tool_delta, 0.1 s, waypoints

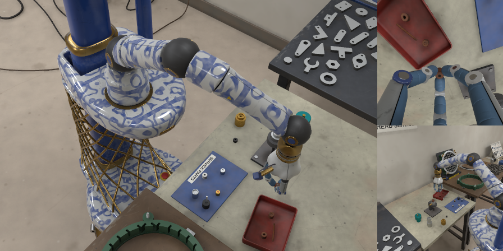R 276 1097 668, 0 100 1, -1 -1 100, 9, tips 0 -13 146, 10 6 147, -11 6 146. Base. Camera 1213, 2 78 62, 100 -2 0

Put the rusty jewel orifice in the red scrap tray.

R506457520500501500491t500509496i489493494m510494494 B500500500
